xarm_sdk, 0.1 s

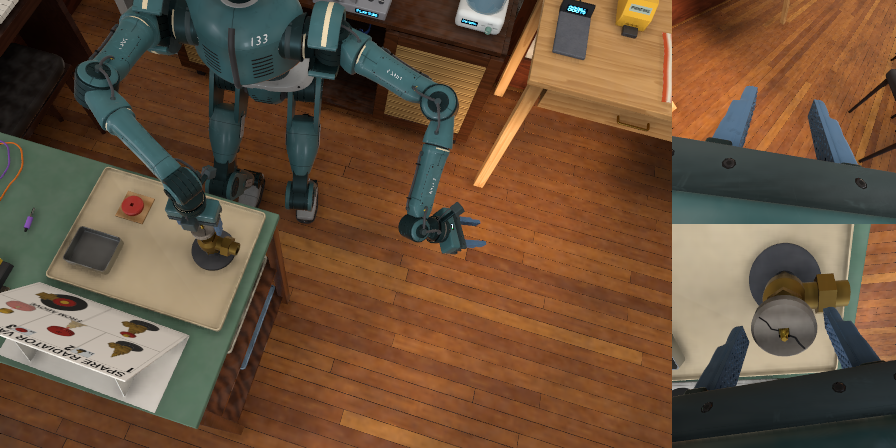R 536 -7 960, 1 -1 -100, 0 100 -1, 72. L 389 676 856, -27 86 -44, 95 30 0, 50. Base. Camera 984 355 2121, -40 -4 -91, -16 99 3
right.set_servo_cartesian([535.8, -6.8, 960.3, -179.3, 0.4, 179.9])
right.set_gripper_position(560)
left.set_servo_cartesian([388.6, 676.2, 855.6, 179.6, -63.7, 107.7])
left.set_gripper_position(387)
base.move(0.0, 0.0, 0.0)

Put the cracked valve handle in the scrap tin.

right.set_servo_cartesian([535.6, -6.9, 958.0, -179.3, 0.4, 179.9])
left.set_servo_cartesian([388.6, 676.3, 855.6, 179.6, -63.7, 107.7])
base.move(-0.1, 0.1, 0.0)
